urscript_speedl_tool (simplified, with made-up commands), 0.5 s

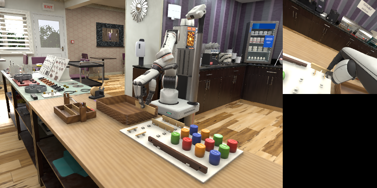R 28 308 962, 0 99 -14, -86 -7 -50, 0, tips 22 57 176, 24 78 178, 9 64 90, -15 61 79, -31 60 72. Base. Camera 1248, 1 25 97, 100 -3 0

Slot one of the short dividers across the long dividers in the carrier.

speedl(in_tool([-0.223, 0.145, -0.053, -0.07, -0.05, 0.67]), a=5)
rq_move(255)
set_thumb([0.000, 0.000, 0.000])
set_index([0.000, 0.000, 0.000])
set_middle([0.000, 0.000, 0.000])
set_ring([0.000, 0.000, 0.000])
set_little([0.000, 0.000, 0.000])
set_base([0.000, 0.000, 0.000])
